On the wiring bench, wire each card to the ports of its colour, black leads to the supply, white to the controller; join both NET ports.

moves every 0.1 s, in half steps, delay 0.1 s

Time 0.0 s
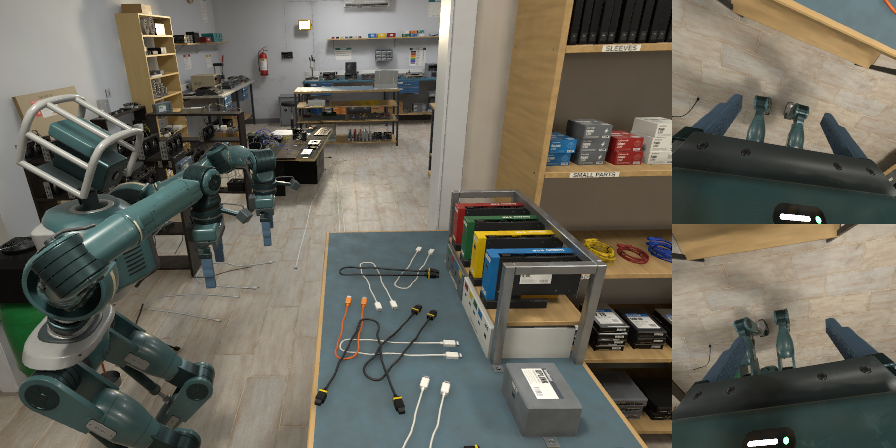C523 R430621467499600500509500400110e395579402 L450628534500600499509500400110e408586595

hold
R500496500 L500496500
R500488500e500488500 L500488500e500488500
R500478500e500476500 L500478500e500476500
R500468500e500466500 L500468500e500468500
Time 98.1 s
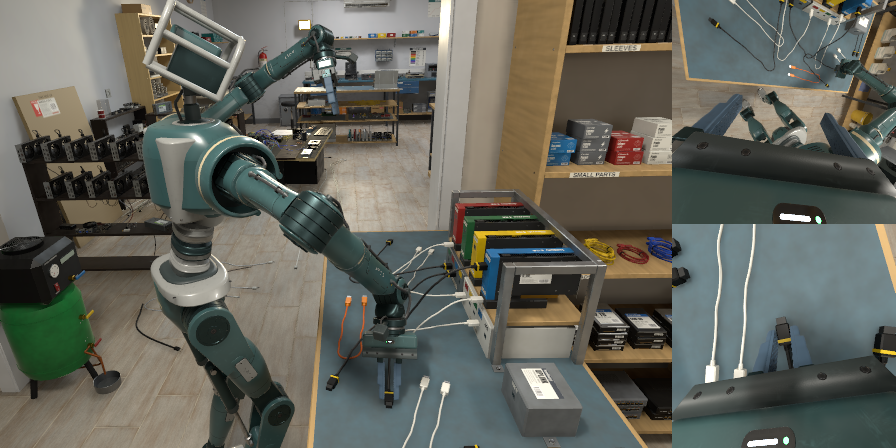C523 R523671422494587452401499510018e489568414 L499547584516589458490459409110e428536629

hold
hold
R500484503
R500462506503498500500
R499426507510490501500e450464473
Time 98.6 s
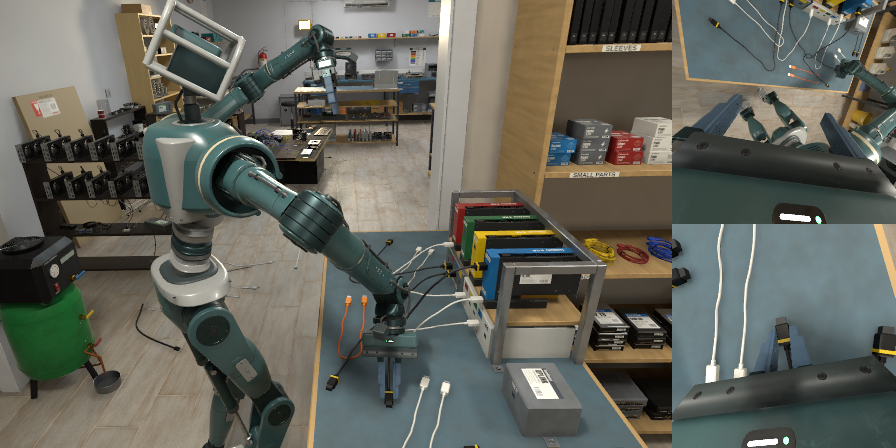C523 R523670422494587452400499510017e489567413 L499547584516590458490459409110e428536629

R500396513518480500500e422450465
R498390530524474499500e414454469
R497396550526470501500e426468479
R496416576526468504500e457486489
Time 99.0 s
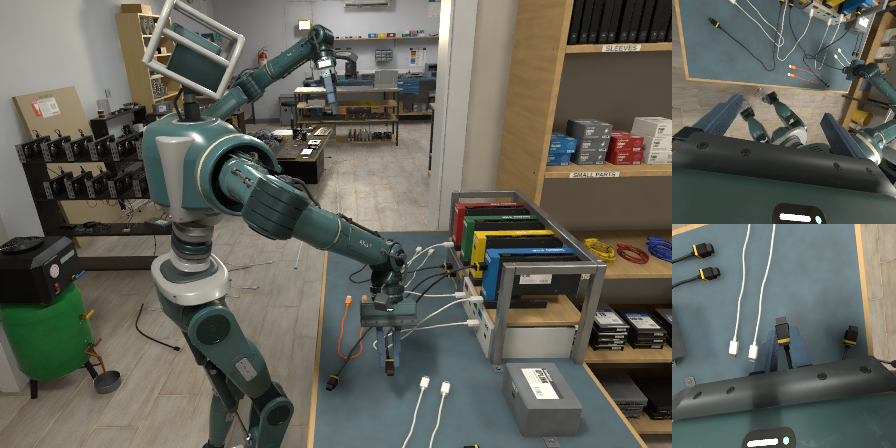C523 R523653425499592461400499499017e474558407 L499547584516590458490459409110e428536629

R498438598527464505500e487502497
R502460612526462506500
R508476620523462507500
R517486619519462508500
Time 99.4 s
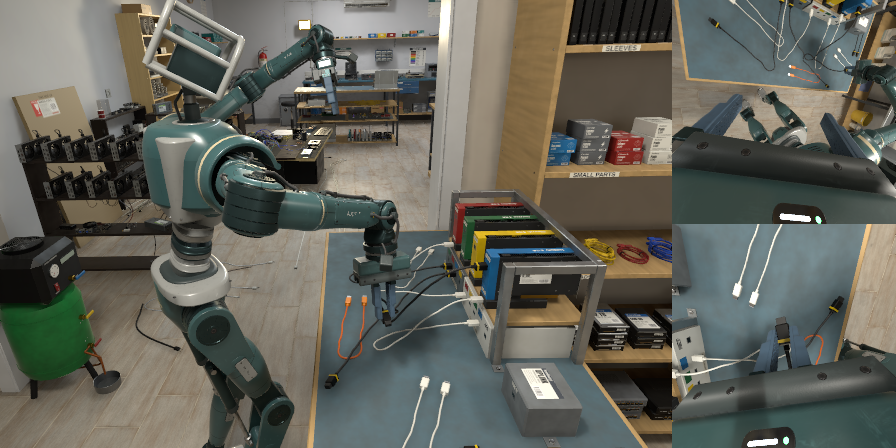C523 R522635447505598483405499470017e469557406 L498547584516590458490459409110e428536629

R524490620516460509500
R532496617510460506500
R538500616507460504500
R541500616503460500500
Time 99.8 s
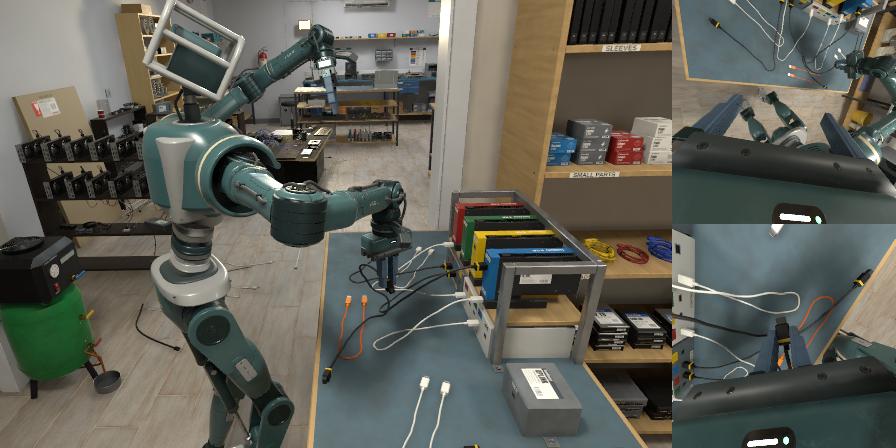C523 R528633473502600496418499442017e487565412 L499547584516590458490460409110e428536629

R543498610498460496500
R551494606494460492500
R562490600492462488500e574526595
R575488590490462484500e561514591
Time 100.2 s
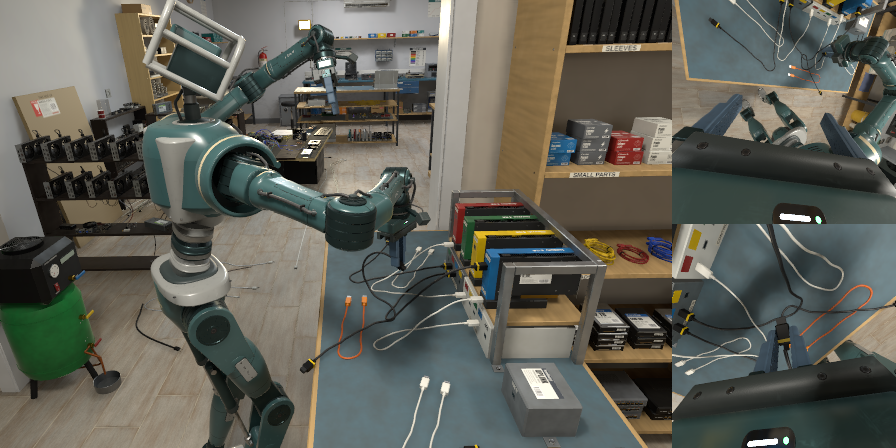C523 R536633495504600496437499422017e508576430 L499547584516590458490460409110e428536629

R586486581491462479500e548510585
R592498571491464477500e536510578
R596518560491464474500e527510567
R583554541493466471500
